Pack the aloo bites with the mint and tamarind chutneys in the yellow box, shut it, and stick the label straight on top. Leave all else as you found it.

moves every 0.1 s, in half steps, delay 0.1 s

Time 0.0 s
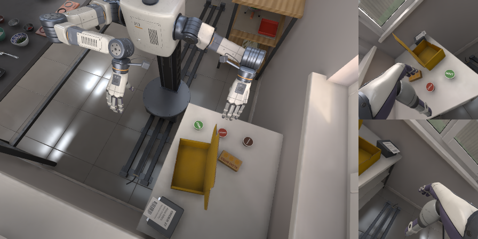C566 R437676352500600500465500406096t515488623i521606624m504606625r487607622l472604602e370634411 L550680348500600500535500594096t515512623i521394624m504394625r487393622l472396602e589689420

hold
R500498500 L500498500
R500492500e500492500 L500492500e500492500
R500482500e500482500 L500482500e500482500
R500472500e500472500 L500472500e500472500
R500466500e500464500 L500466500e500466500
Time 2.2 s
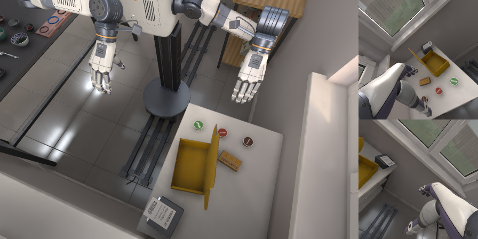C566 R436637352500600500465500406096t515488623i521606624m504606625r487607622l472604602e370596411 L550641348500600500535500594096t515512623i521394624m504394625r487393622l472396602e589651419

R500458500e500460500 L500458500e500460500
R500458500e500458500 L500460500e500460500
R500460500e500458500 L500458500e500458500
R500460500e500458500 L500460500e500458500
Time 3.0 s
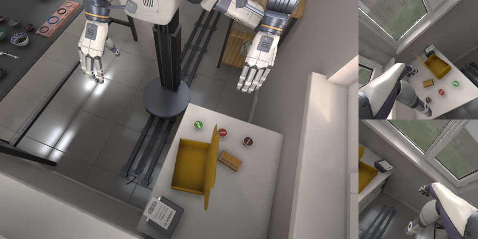C566 R437620352500600500465500406096t515488623i521606624m504606625r487607622l472604602e370579411 L550624348500600500535500594096t515512623i521394624m504394625r487393622l472396602e589634419

R500460500e500460500 L500460500e500460500
R500462500e500460500 L500462500e499462502
R500462500e498460499 L500464500e499462502
R500466500e498462499 L500466500e499464504
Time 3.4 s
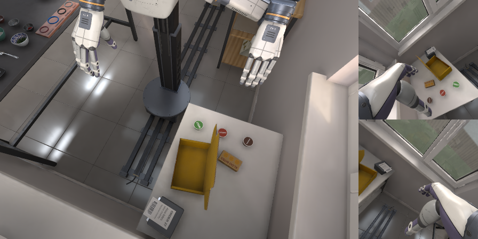C566 R437613352500600500465500406096t515488623i521606624m504606625r487607622l472604602e370571411 L550616348500600500535500594096t515512623i521394624m504394625r487393622l472396602e589626419

R500474500e498468499 L500472500e499470504
R500484500e498480499 L500484500e499482502
L500492500e500492500
hold
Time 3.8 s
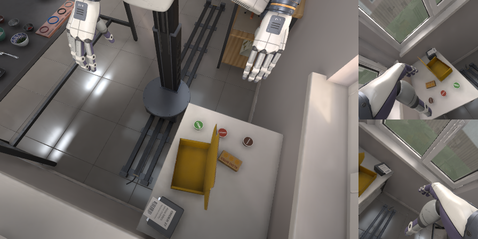C566 R436606352500600500465500406096t515488623i521606624m504606625r487607622l472604602e370564411 L550610348500600500535500594096t515512623i521394624m504394625r487393622l472396602e589620420

hold
hold
hold
hold
R506504502501500496500
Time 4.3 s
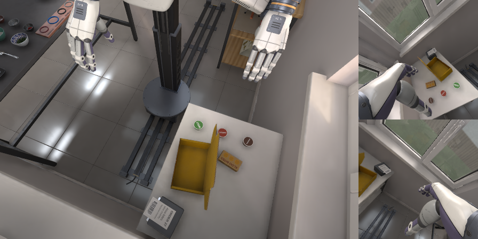C566 R437606352500600500465500406096t515488623i521606624m504606625r487607622l472604602e370564411 L550610348500600500535500594096t515512623i521394624m504394625r487393622l472396602e589619420

R514512505506500489500
R526522509510500480500e495514496
R538530513513500470500e490520497
R550536520517502460500e488528496
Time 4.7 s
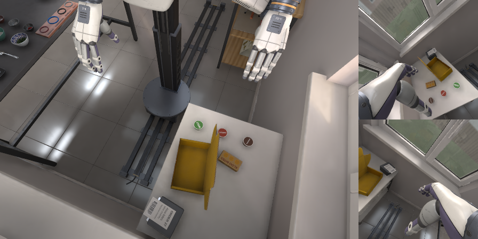C566 R441609353511599505466508406096t515488623i521606624m504606625r487607622l472604602e369566410 L550610348500600500535500594096t515512623i521394624m504394625r487393622l472396602e589619420

R561538528524504451500e485542494
R573534537529508442500e485548494
R580528540535512434500e481556496
R585516543542518427500e480564497
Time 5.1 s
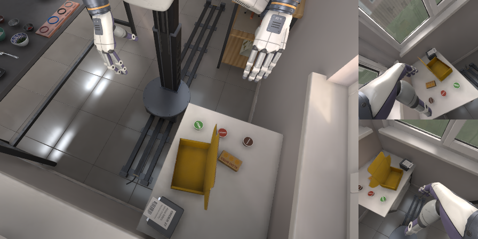C566 R456616360547586520470537412096t515488623i521606624m504606625r487607622l472604602e366574409 L550610348500600500535500594096t515512623i521394624m504394625r487393622l472396602e589619420

R584500545553524419500e481572498
R581482543561528415500e482580501
R570464533569534411500e481582506
R555448516578540409500e482584511
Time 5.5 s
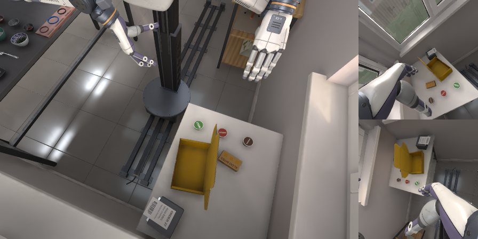C566 R474614369585543531487574434096t515488623i521606624m504606625r487607622l472604602e363588409 L550610348500600500535500594096t515512623i521394624m504394625r487393622l472396602e589619420

R535438496589544407500e482594517
R510436473598546409500e482598524
R483448450605548409500e486598529
R457468428613548409500e485596536
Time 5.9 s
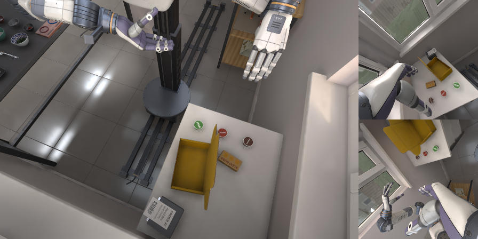C566 R482600367594467504533593485096t515488623i521606624m504606625r487607622l472604602e359606412 L550609348500600500535500594096t515512623i521394624m504394625r487393622l472396602e589619420

R432496414617548410500
R413534405622548414500
R401572409622548416500
R394610421622548416500
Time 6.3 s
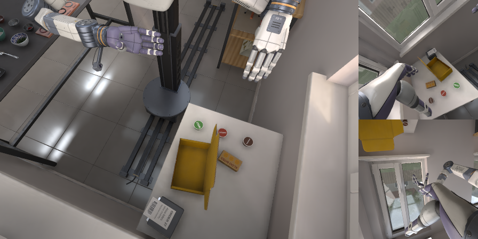C566 R465599345543449426589535527096t515488623i521606624m504606625r487607622l472604602e357625420 L550610348500600500535500594096t515512623i521394624m504394625r487393622l472396602e589619420

R396644442620548420500
R404670468616546424500
R409680495610548432500
R414674515600550443500e505562564
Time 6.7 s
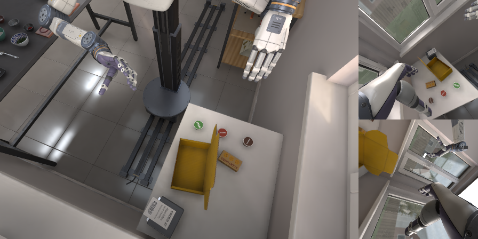C566 R442633334499517401594467494096t515488623i521606624m504606625r487607622l472604602e356642432 L550610348500600500535500594096t515512623i521394624m504394625r487393622l472396602e589619420

R425662534592548454500e510556560
R437654551584542461500e513550557 L500500500
R451642569580538467500e511542556
R463626580573534472500e510536550
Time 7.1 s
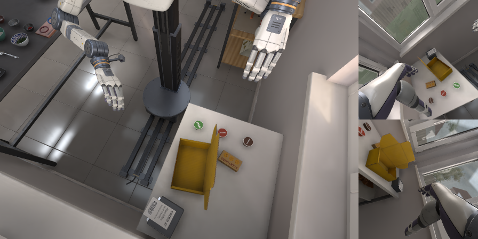C566 R428665342488570430572458445096t515488623i521606624m504606625r487607622l472604602e358654445 L550610348500600500535500594096t515512623i521394624m504394625r487393622l472396602e589619420

R475606581565530476500e512530544
R484586575557524480500e513524537
R489566569548518486500e510520530
R492552561541514488500e508516526
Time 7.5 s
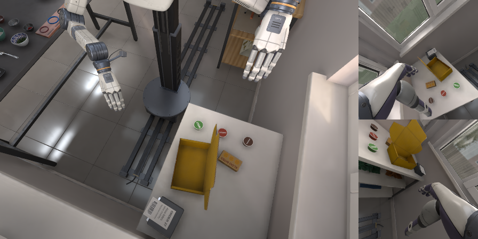C566 R422691362494597478549484415096t515488623i521606624m504606625r487607622l472604602e360660455 L550609348500600500535500594096t515512623i521394624m504394625r487393622l472396602e589619420

R496536549532510491500e507512520
R498524536522506494500e506508515
R499514522512504497500
R501506508506502499500
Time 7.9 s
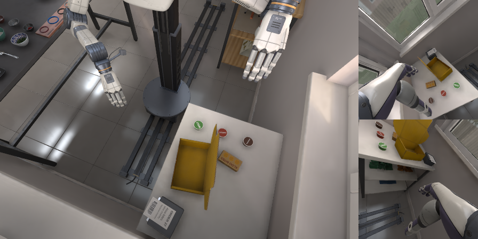C566 R421699373500600499543499410096t515488623i521606624m504606625r487607622l472604602e362663460 L550610348500600500535500594096t515512623i521394624m504394625r487393622l472396602e589619420

hold
hold
R498500499500500500500
hold
B501500501
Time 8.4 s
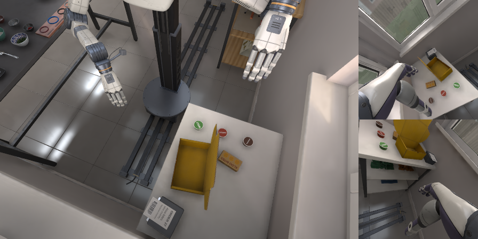C566 R421699373500600500542500409096t515488623i521606624m504606625r487607622l472604602e362663460 L550610348500600500535500594096t515512623i521394624m504394625r487393622l472396602e589619420

B505500507
B510500517
B517500527
B524499536
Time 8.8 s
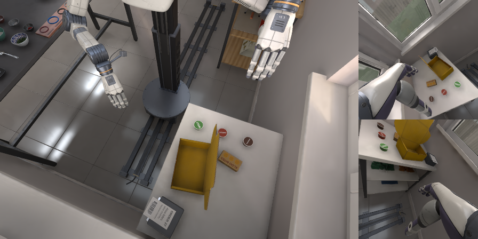C566 R424699369500600500546500411096t515488623i521606624m504606625r487607622l472604602e362663456 L553609349500600500532500595096t515512623i521394624m504394625r487393622l472396602e589619421

B530498545
B534497553
B540495561
B545493567
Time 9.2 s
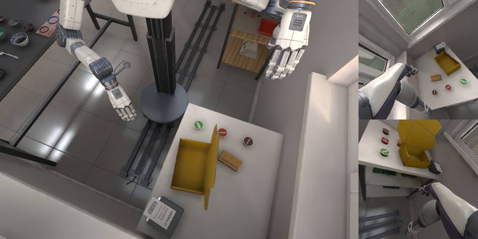C566 R435699351500600500558500419096t515488623i521606624m504606625r487607622l472604602e361663431 L566610350500600500518500598096t515512623i521394624m504394625r487393622l472396602e591619427

B547490571
B549486575
B551483577
B552480579
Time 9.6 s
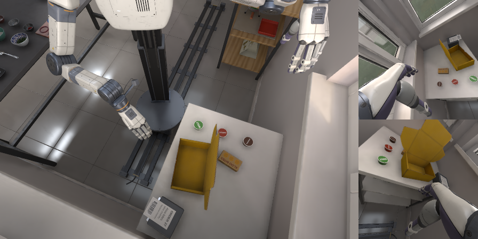C566 R453699328500600500575500434096t515488623i521606624m504606625r487607622l472604602e363663391 L581610356500600500495500600096t515512623i521394624m504394625r487393622l472396602e589619436

B550476579
B548473578
B544473575
B540472572
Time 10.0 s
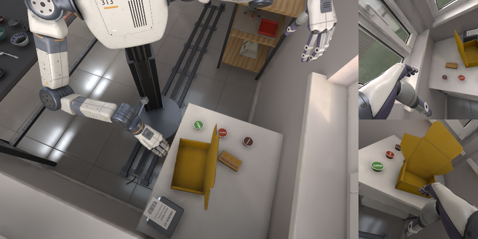C566 R469699311500600500587500451096t515488623i521606624m504606625r487607622l472604602e370663348 L588610365500600500474500597096t515512623i521394624m504394625r487393622l472396602e578619447

B535471568
B529473561
B524476554
B520478547
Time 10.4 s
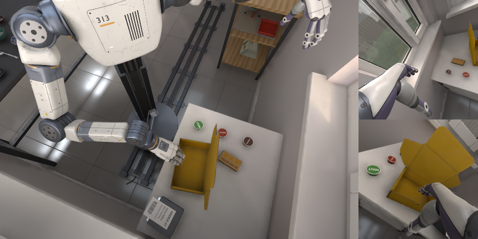C566 R486699299500600500596500472096t515488623i521606624m504606625r487607622l472604602e380663316 L590610379500600500453500588096t515512623i521394624m504394625r487393622l472396602e564619455

B515481537
B511486528
B507491518
B503495509
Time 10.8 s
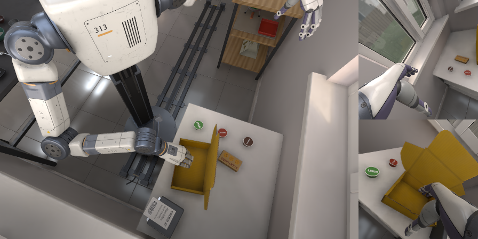C566 R493699296500600500598500482096t515488623i521606624m504606625r487607622l472604602e388663299 L588609387500600500444500583096t515512623i521394624m504394625r487393622l472396602e552619460

hold
hold
hold
hold
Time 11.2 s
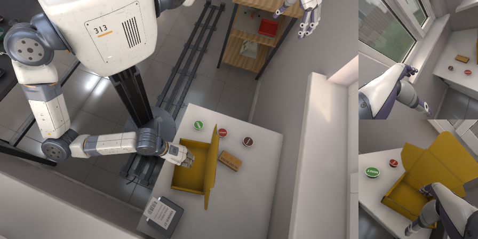C566 R494699296500600500599500483096t515488623i521606624m504606625r487607622l472604602e389663297 L587610388500600500443500582096t515512623i521394624m504394625r487393622l472396602e551619461

hold
R496510499t500508501i500493501m500492500r500492500l500494503 L496510489500504500500t500492501i500507501m500508500r500508500l500506503
R493518500t500512501i500488501m500488500r500488500l500491505 L494526478500508500500t500496501i500503501m500501500r500506500l500504502
R492524501500502500500t500513501i500486501m500488500r500488500 L487550460497516500500t500483503i500509502m500506500r500508500l500506503
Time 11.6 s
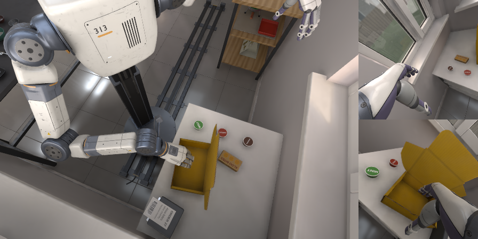C566 R493700296500600500599500483094t515492624i521601625m504602625r488602622l472601604e388663297 L587611386500600500445500583095t515508624i521399625m504398625r488397622l472399604e551619461

R494522501t500512500i500488500m500488500r500488500l501494503 L482568444496522499500t500494500i500505500m500505500r500505500l500504502
R496514499t500512500i500489500m500488500r500488500l501491503 L480580433497526500500t500496500i500504500m500505500r500505500
Rt500512500i500489500m500488500r500488500l501490502 L479584427497528500500i500501499m500505500l501500500
Rt500512500i500489500m500488500r500488500l500489501 L479586427496528499500t500495500i500502500m500503500l500501501
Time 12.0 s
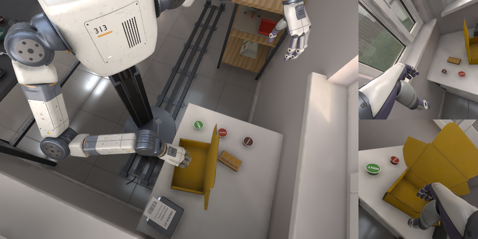C566 R492704296500600500598500482063t515508624i521585626m504586625r488586622l473590609e386664299 L583626374500600498459501591082t515500625i521404626m504402625r488404622l472404606e549623461

Rt500511500i500488500m500488500r500488500l500488500 L478586429497528498500t500481500i500509501m500506500e507490498
Rt500509500i500495500m500495500r500495500l500489500 L477584428498528499500t500496500i500502500m500501500
Rt500502500i500495500m500495500r500495500l500495500 L478582429497528500500t500507499i500499499
Rt500502500m500497500l500497500 L482572434497526500500i500496499e531450486
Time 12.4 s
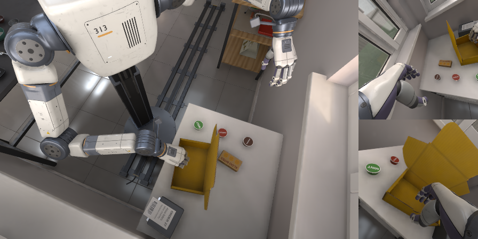C566 R492704296500600500598500482039t515520624i521574626m504575625r488575622l473576609e386664299 L578643359500600497478502598068t515490625i521409626m504407625r488405622l472406607e551620460

Rt500502499i500497499m500498499 L485560446498520499500e533442480
Rt500501500i500499500m500499500 L489552454498516499500e526482469
Rt500505499i500497499m500498499 L487560450498520499500e512558454
Rt501512498i500493499m500496500 L484568438497524500500e503602435
